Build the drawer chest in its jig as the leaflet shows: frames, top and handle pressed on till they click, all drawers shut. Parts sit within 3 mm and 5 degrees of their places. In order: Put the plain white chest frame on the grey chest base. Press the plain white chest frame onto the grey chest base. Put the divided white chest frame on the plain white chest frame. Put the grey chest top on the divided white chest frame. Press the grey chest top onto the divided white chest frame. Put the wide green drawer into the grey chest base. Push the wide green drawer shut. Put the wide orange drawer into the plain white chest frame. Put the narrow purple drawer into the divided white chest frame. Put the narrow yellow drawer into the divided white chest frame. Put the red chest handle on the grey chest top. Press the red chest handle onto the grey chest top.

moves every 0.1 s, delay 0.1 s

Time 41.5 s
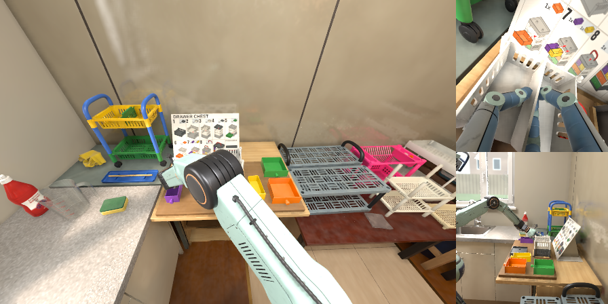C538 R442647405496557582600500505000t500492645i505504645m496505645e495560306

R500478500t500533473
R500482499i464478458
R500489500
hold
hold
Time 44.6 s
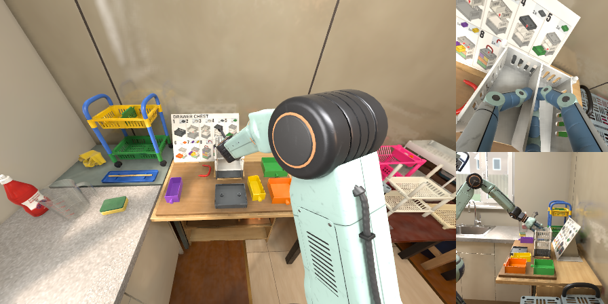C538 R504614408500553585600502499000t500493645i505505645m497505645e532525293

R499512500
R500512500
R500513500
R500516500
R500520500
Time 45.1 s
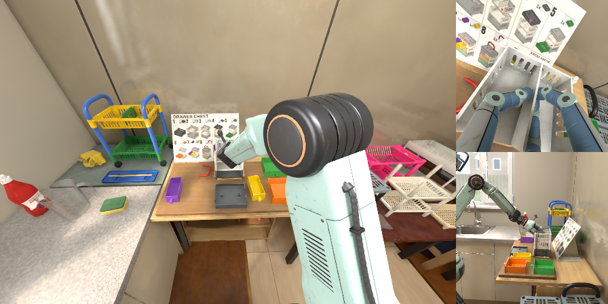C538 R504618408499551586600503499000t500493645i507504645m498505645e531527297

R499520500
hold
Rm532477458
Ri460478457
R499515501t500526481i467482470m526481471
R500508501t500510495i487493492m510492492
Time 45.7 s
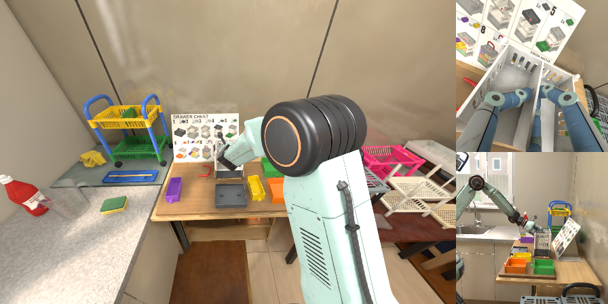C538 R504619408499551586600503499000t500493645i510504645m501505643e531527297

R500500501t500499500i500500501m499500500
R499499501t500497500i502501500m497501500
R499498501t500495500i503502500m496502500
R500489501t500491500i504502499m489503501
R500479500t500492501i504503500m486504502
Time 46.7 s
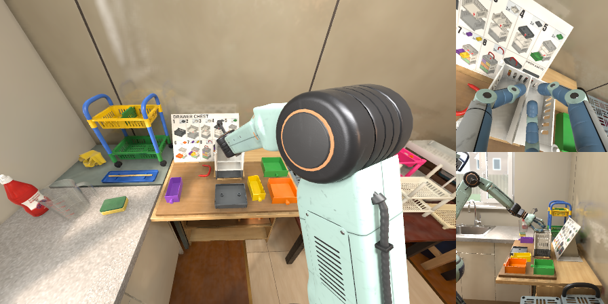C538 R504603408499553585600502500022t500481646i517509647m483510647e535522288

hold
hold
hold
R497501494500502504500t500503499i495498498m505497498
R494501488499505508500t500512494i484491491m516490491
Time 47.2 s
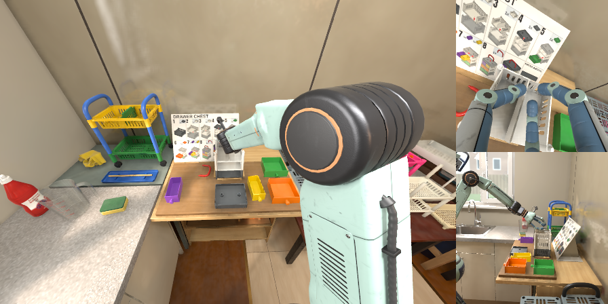C538 R503602407499553585600505498020t500482646i516509646m484510647e535521287

R492501483499507511500t500506498i492496496m508495496
R490502479499509513500t500512494i485492491m515491490
R489502478499509515500t500498502i501501502m499501502
R489503477498509516500t500493504i508505505m492505505
R489509475498509515500
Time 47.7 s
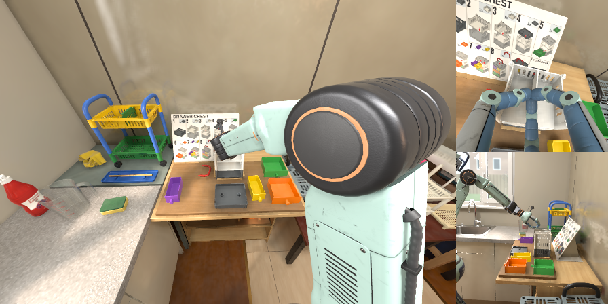C538 R499603397499554584595527484002t500490644i507504643m493504643e535518281

R489515474499510515500
R488523472498510515500
R488531470498509515500
R490538470499509515500
R491542470499509514500
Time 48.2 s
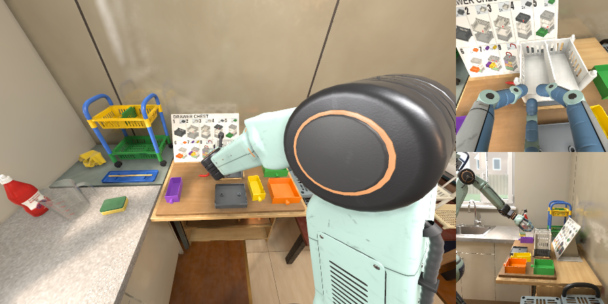C538 R492617380498556583577554466016t500484647i514508646m486508646e531519280

R490544470498508514500
R490543470498508513500
R492538473499507512500
R493534477499506510500
R495525483499505507500
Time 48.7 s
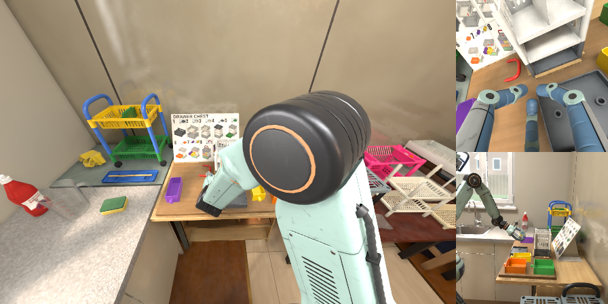C538 R488636365497557582559568456016t500484647i514508646m486508646e520525286

R496518488499504505500
R498509494499502503500
hold
hold
hold
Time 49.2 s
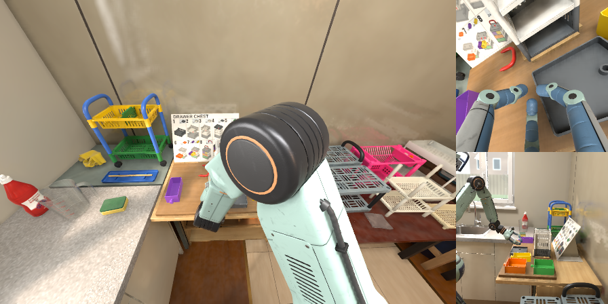C538 R487643361497557582552571452016t500484647i514508646m486508646e517527288

R501510501
R501520501
R501522501
R500517500
R500510499
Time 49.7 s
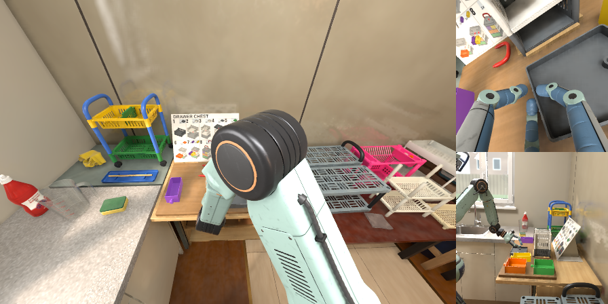C538 R487651361497557582552571452016t500484647i514506646m486508646e512533293

hold
Ri500504501
Ri499505501
Rt500505500i496502501m504499501
hold
Rt500505500i495501501m504498500
Rt500505500i495500501m505497500
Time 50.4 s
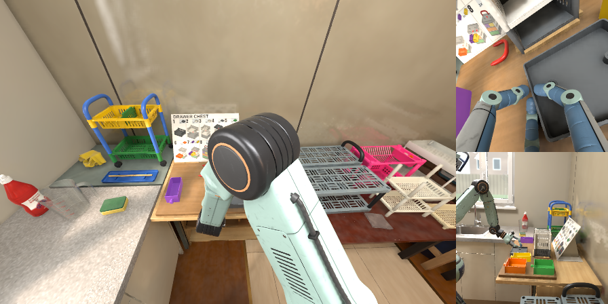C538 R487652361497557582552571452009t500488647i512505646m489506647e512533293

Rt500505500i500501500m505497499
Rt500501499i498500499m502499499
Rt500514491i480490487m518490487
Rt500526481i465481470m532482470
R500498500t500534472i458477454m539478455
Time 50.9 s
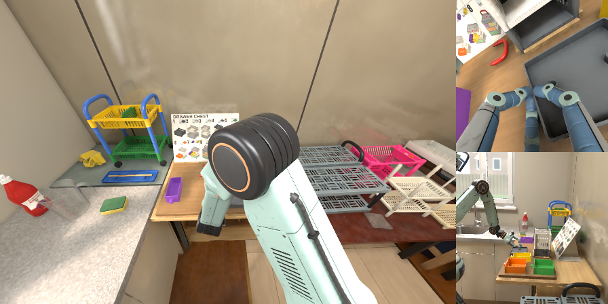C538 R487652361497557582552571452000t500493645i509504646m495502645e512533293

R500489500t500529478i463479463m534481464
R500480500t500523483i468482472m529484473
R500478500t500523484
R500481500t500526481i466480467m533482468
R500489500t500529477i463478461m535481462
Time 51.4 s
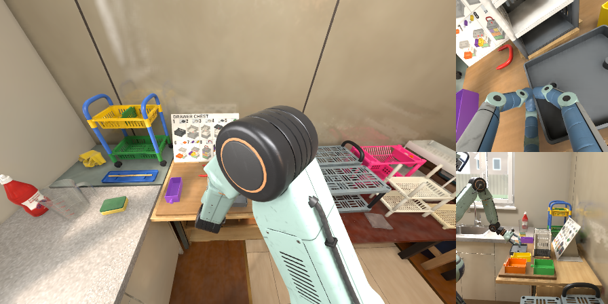C538 R487644361497557582552571452000t500494645i508505646m494502645e517528288

Rt500532473i460477455m538480456
hold
hold
R500489503t500531474
R500476506500499499500
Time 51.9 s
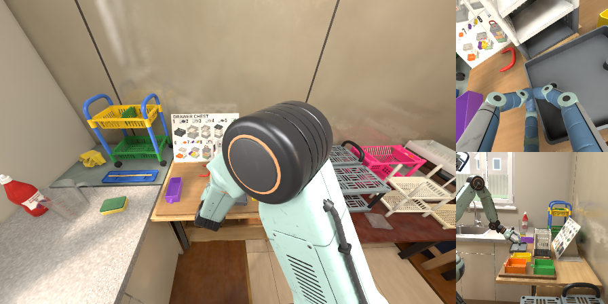C538 R487642361497558582552571452000t500494644i508505646m494502645e518526286

R500465507
R500458509
R500454511
R500453511500500499500
R499453512m538480457
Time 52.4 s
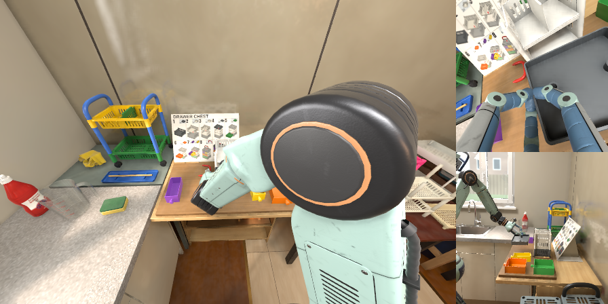C538 R487618367497558582553570453000t500494644i507505646m494502645e531517275

R499452514500500499500
R499456520500500498500
R499463528499500498500
R498475538499500497500
R498486546500499497500
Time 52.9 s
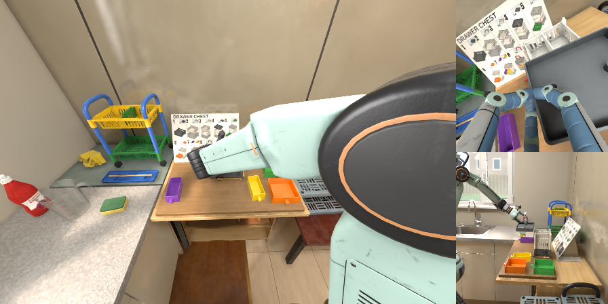C538 R486598378498559581555568452000t500494644i507505646m494502645e535515273

R498496548500499497500
R498502546500499497500
R498505540500499497500
R498506534
R499509521501500498500
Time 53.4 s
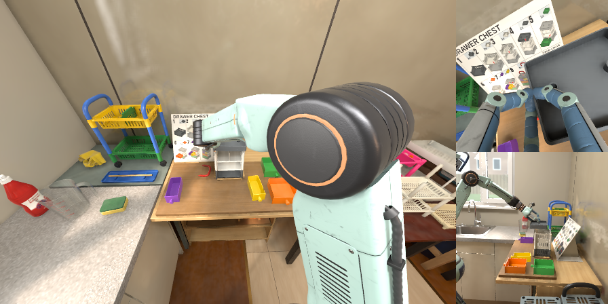C538 R485597402500560580559564451000t500494644i507505646m494502645e528523288

R500512511
R500508503
hold
hold
R500500500
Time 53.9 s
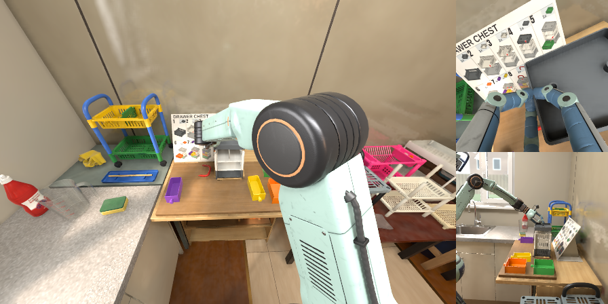C538 R485601407501559580560564452000t500494644i507505646m494502645e527525291

R500501500500499500500
R500504500499498500500
R500508500499497499500
R500510500
R500510500
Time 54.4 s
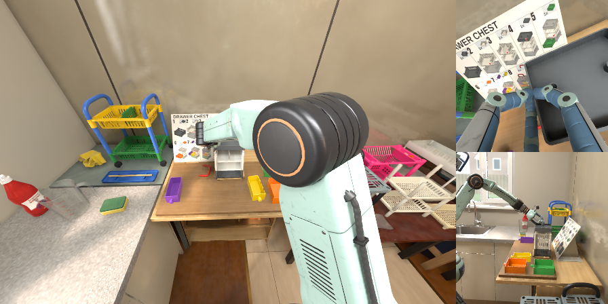C538 R485603407499560580562563453000t500494644i507505646m494502645e527526291

R500510500
R500509500
R500506500
Ri461477456
hold
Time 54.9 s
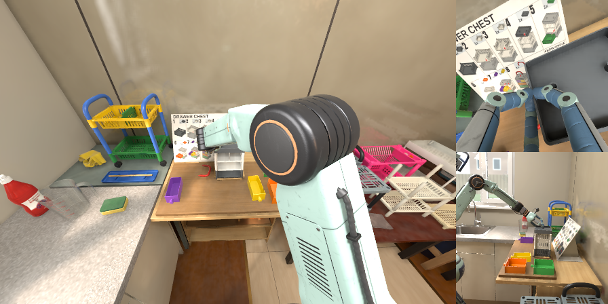C538 R485607407499560580562563453000t500494644i507505646m494502645e526526293

hold
R500501500t500518489i476486482m523488482
R500499500t500501500i499500500m501500500
Rt500498500i502501500m498501500
R500498501t500496499i503502499m497502499
R500488501t500492500i506504499m493505500
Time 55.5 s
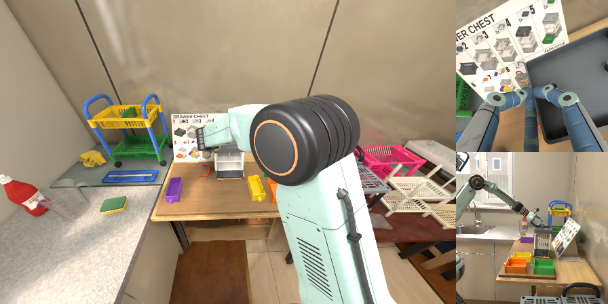C538 R485606407499560580562563453004t500491645i510506646m492503645e526526292

R502477501499500500500t500492501i507504500m492506501
R508476501497504498500t500494502i505503501
R514482503494508496500t500496501i502501501m496503501
R518491505491511494500
R521498505490513494500
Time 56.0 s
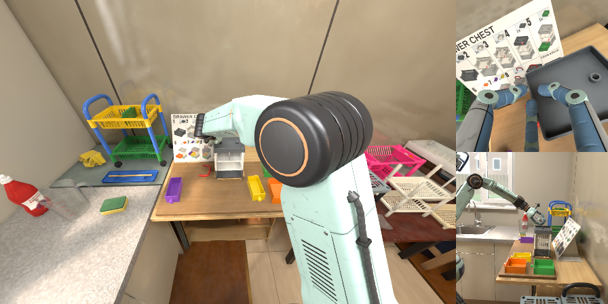C538 R489597408507565576560558445021t500482647i516510647m484509646e527526292

R522502505490513493500
R523502505490513493500
R522501505490513493500
R520503505491512494500
R514511504493509495500
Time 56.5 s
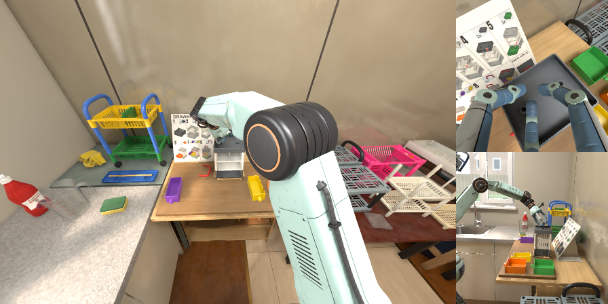C538 R503598410534576555549536420022t500481647i516510647m483509646e523533301

R509519502496506497500
R504520501
R501519500
R500519500
R501521502m493505504
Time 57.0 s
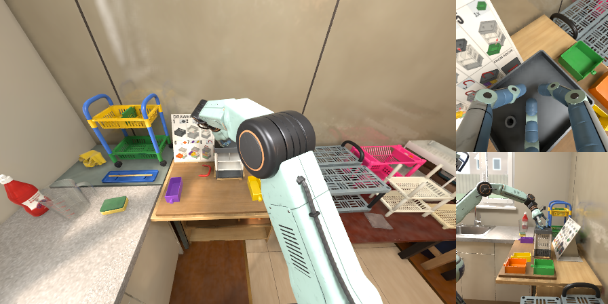C538 R505606410538577551545532417014t500481647i516510647m493503642e522537305

R502519505m488509506
Rm482513509
Rm477515511
Rm474517512
R505512507m470519512
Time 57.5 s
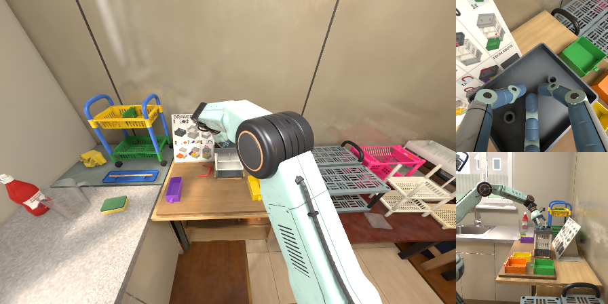C538 R504607410537578550545532417010t500481647i516510647m498501639e522537306

R505503507m468520512
R507493506501501497500m466521511
R511488501506501494500m469520508
R516486494512501491500m475518505
R520487488515500490500m483516503
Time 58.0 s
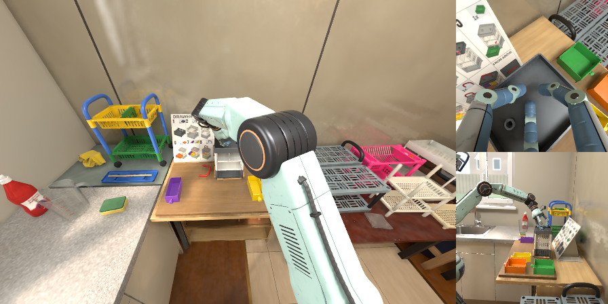C538 R508601410542573553545534418028t500481647i516510647m474511649e523534301

R522488486516499490500m491512501
R522488486515497491500m499505500
R522487486515495493500m509497499
R524489486516493495500m513493498
R526492487515492497500m515489497
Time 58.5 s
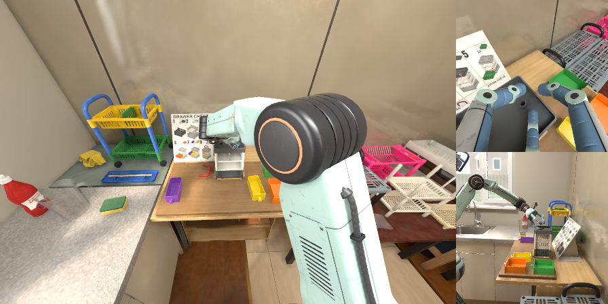C538 R520594403547548574556549433035t500481647i516510647m468521651e531523288

R526500489513491499500m512490496
R525509492510490501500m508493497
R525519496507489503500
R524527499504489505500
R522535502500490506500
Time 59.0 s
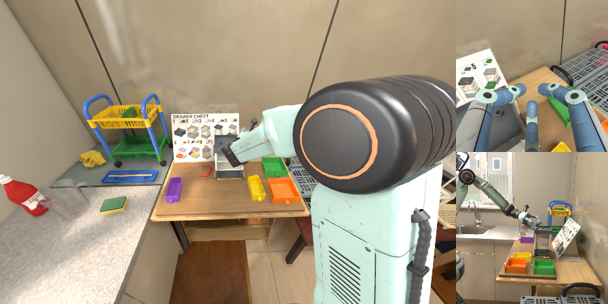C538 R534598399531532589565562455023t500481647i516510647m483510647e539519284

R520540505497491507500
R520543506495491509500
R521544506493492511500
R522542505491493511500
R520541505491494511500
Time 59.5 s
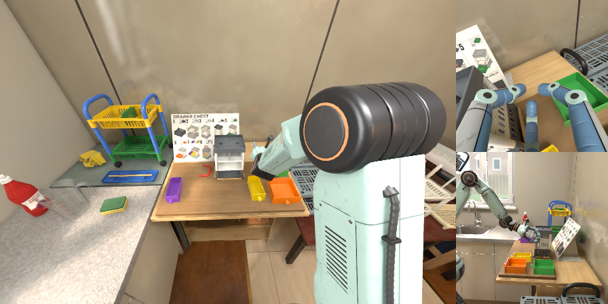C538 R545620402511543590560569460023t500481647i516510647m483510647e545524295

R518537505491495509500
R516532505491497508500
R511523503493498506500
R508517502495498504500
hold
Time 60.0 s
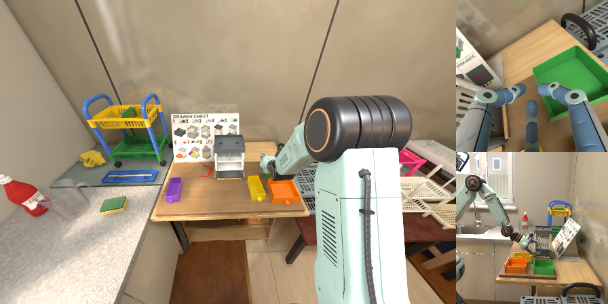C538 R553638404497557582553571453023t500481647i516510647m483510647e551530304

R501502500
hold
hold
R499507499500501500500
R498514499
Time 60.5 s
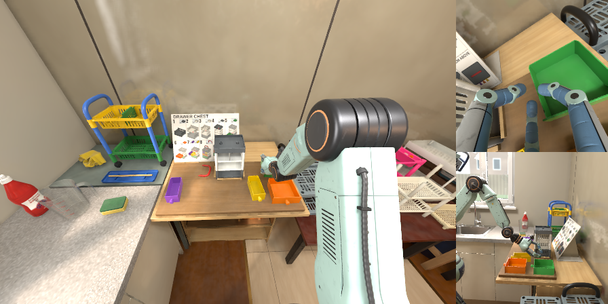C538 R553640404497558582552571452023t500481647i516510647m483510647e551531305

R498517499
R500518500
R500515500
R500511500
R500506500
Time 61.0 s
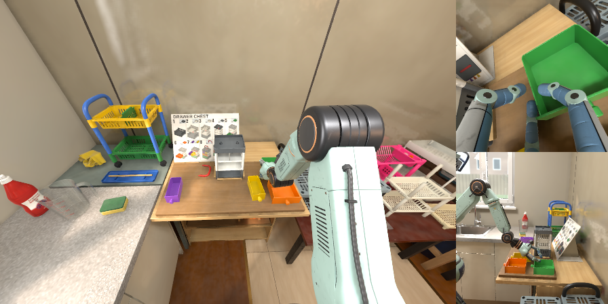C538 R553648404497558582552571452023t500481647i516510647m483510647e551536310

hold
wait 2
Rt500505500i496497500m504498500
hold
Rt500505500i495497500m504498500
Rt500505500i495498500m505497500
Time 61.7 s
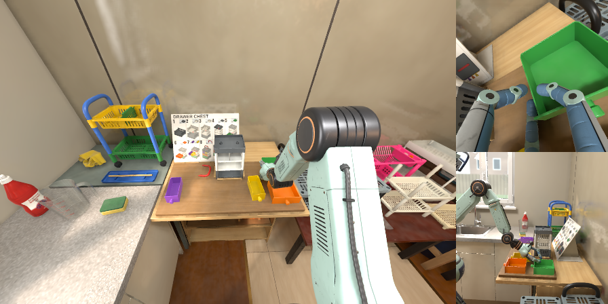C538 R553649404497558582552571452014t500486647i513507647m486508647e551536311

Rt500505500i495498500
Rt500505500i495497500m505497500
Rt500501500i499500500m505497500
Rm505497500
Rt500502499i497499498m504498499
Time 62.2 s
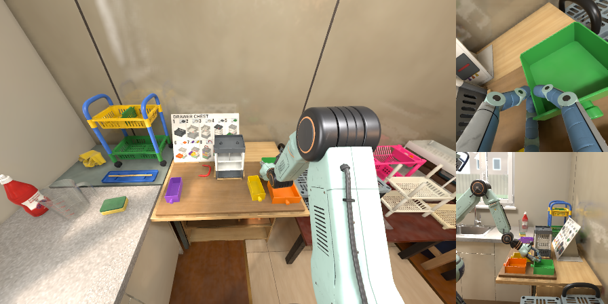C538 R553649404497558582552571452005t500490647i510506648m491504647e551536311

Rt500516491i479488486m518491487
Rt500529481i464480469m532482469
Rt500535471i457475452m539478453
R500494500m538479455
R500484500i459476453
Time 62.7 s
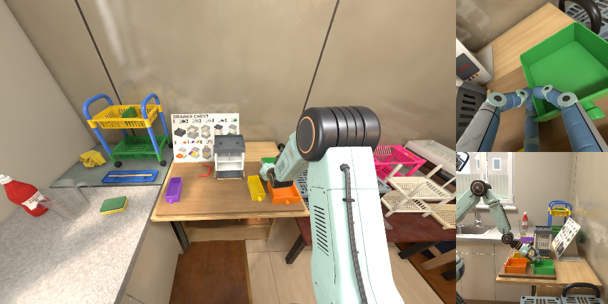C538 R553649404497558582552571452000t500494645i508505646m495502645e551535310

R500478499
R500478499
R500485500
hold
hold
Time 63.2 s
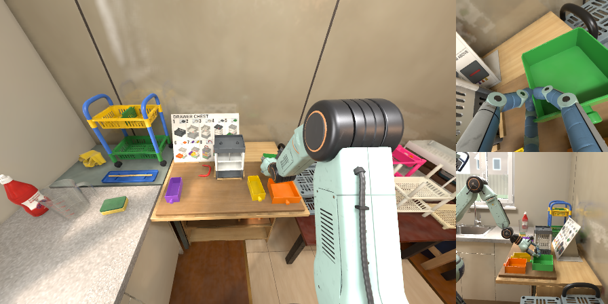C538 R553639403497558582552571452000t500494645i507506646m494502645e551530304

Ri460475454
hold
R500494495
R501485487
R501475478
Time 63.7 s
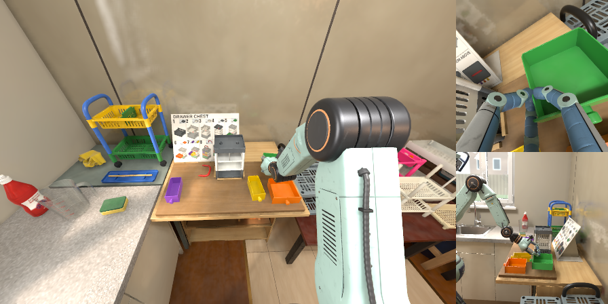C538 R553635399497558582552571452000t500494645i507506646m494502645e551528301

R500468470
R495465464499500499500
R487467462i460474454
R476473462500500499500
R466482463500499498500
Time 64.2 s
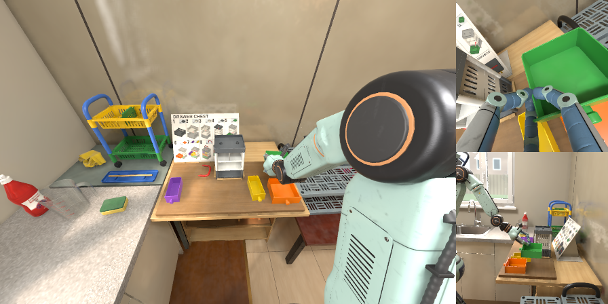C538 R548619382498558582553570452000t500494645i507506646m494502645e548515277

R458491466
R454497469499499498500
R453500472
R453500472499498499500
R452500471499498498500
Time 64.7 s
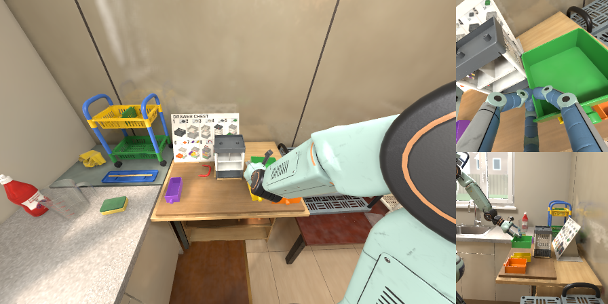C538 R521617363499558581556568453000t500494645i507506646m494502645e546512264

R453500470
R453502471500499498500
R453503472500498498500
R455510481499498499500
R460522495499499499500i461474454
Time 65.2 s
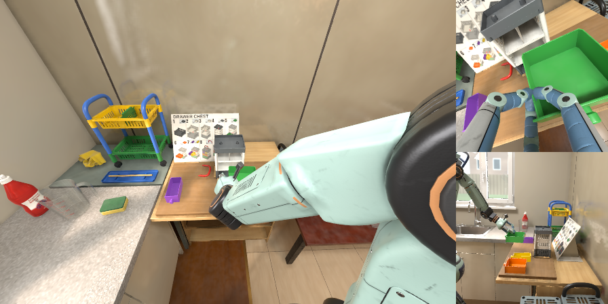C538 R499618350500558581560565453000t500494645i507506646m494501645e539513265

R469534510
R484539524
R495539530500499500500
R499535529
R500528525
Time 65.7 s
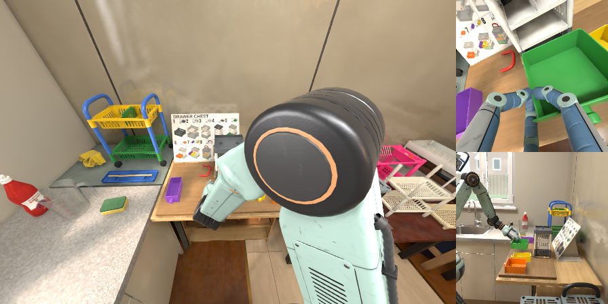C538 R490640362500559581561564453000t500494645i507506646m494501645e521524284

R500519519
R500511512
hold
hold
hold
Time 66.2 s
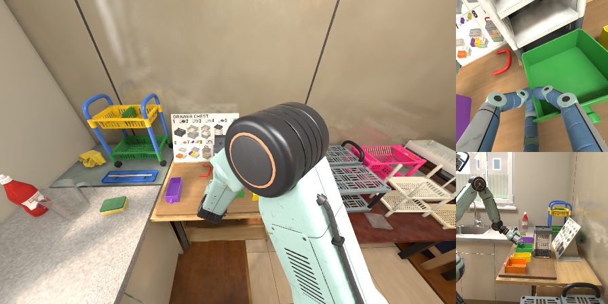C538 R490644366499559581560565453000t500494645i507506646m494501645e518528290

hold
R502500504501499499500
R504499508501498498500
R503499510m539481455
R501499512500499499500i461473454
R500500517
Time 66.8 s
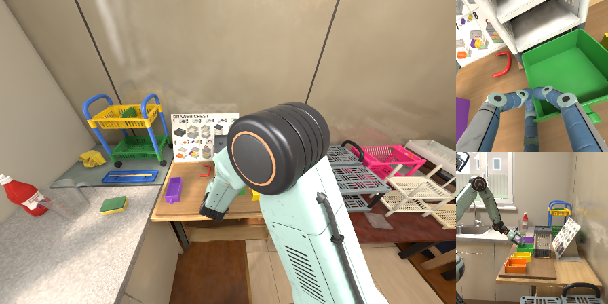C538 R491644371499558581563564455000t500494645i507506646m494502645e519529292

R499500522
R499500527
R499500530
R499500526
R499501518
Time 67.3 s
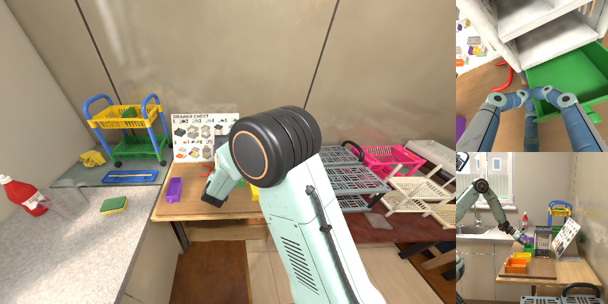C538 R490644385499559581563563455000t500494645i507505646m494501645e519533298

R499500509
R500500503
R500500500501500500500
hold
hold
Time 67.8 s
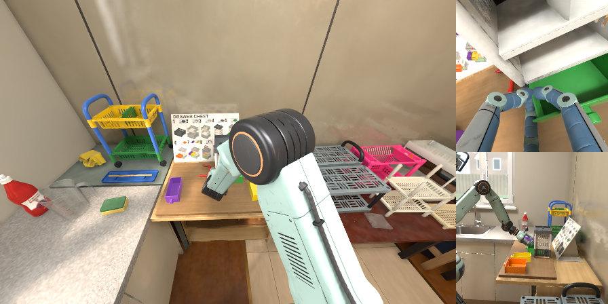C538 R490644387499558582563564456000t500494645i507505646m494501645e519534299

Rt500526481i467478468m533484469
R500501500t500510495i487491492m513494492
Rt500499500i501500500m499500500
Rt500497500i502501500m498501500
Rt500496499i503502499m496502499
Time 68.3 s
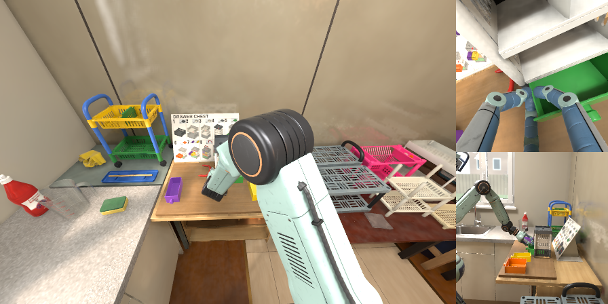C538 R490644387499558582563564456004t500491646i510507647m492503646e519534299

R500498500t500495500i504501499m495504500
R500489499t500495501i504501500m495505501
R501478495i502500500
R502472483t500497501
R504471471
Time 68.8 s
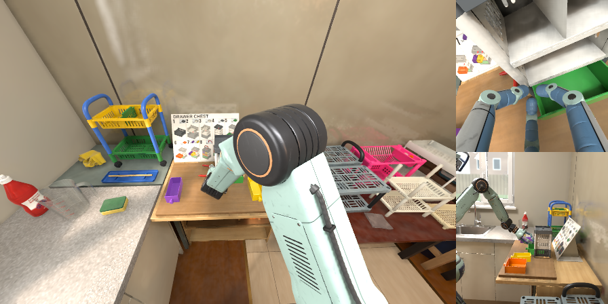C538 R490636384499558582563564456014t500485646i513508646m487507646e522529293

R511477463
R520486460
R528496462
R531506468
R527523483
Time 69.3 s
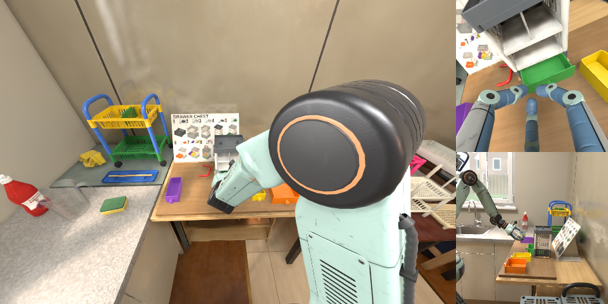C538 R503631363498557582563564456015t500484647i513508646m487507646e531519280

R518537500
R511540509
R508534511
R505524510
R502515509
